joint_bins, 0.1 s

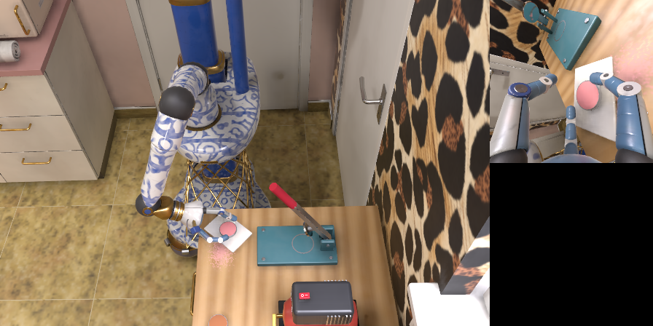R joints -5 53 -24 108 78 84 17, 483 110 54, 0 88 -48, 1 -48 -88, 65, tips 0 -34 149, 35 20 147, -41 23 148. Torso joints 527. Camera 1275 257 1388, -61 -6 -79, -1 100 -6

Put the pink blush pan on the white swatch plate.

129 119 124 129 122 132 134 129 128 125 129 128 128 128 128 128 128 128
